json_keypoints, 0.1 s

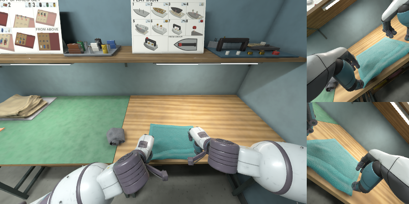R 574 -216 857, 22 -13 -97, 97 9 21, 45, tips 21 25 153, 30 90 155, 6 91 154. L 533 25 855, 24 -2 -97, -96 11 -24, 46, tips 21 -25 153, 30 -91 154, 6 -91 155. Base. Head 0 37. Camera 224 0 1403, 80 0 -60, 0 -100 0
{"right": {"points": [547.8, -201.1, 972.9, 542.0, -219.5, 850.1, 605.6, -213.4, 863.5], "thumb": [21.5, 25.0, 153.5], "index": [29.5, 90.3, 154.7], "middle": [5.6, 91.0, 154.5]}, "left": {"points": [504.3, 27.7, 971.1, 501.3, 28.2, 846.6, 565.2, 21.2, 862.7], "thumb": [20.9, -24.5, 153.4], "index": [29.6, -91.0, 154.3], "middle": [5.7, -91.3, 154.5]}, "base": [0.0, 0.0, 0.000], "head": [0.000, 0.648]}

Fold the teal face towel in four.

{"right": {"points": [554.6, -202.6, 974.6, 548.3, -220.4, 851.8, 610.8, -214.5, 864.5], "thumb": [21.6, 27.0, 153.5], "index": [29.5, 88.2, 154.7], "middle": [5.6, 89.1, 154.5]}, "left": {"points": [512.6, 26.6, 973.2, 509.2, 27.1, 849.0, 571.9, 20.2, 864.2], "thumb": [21.0, -27.1, 153.4], "index": [29.6, -89.6, 154.3], "middle": [5.7, -89.3, 154.6]}, "base": [0.0, -0.1, 0.000]}
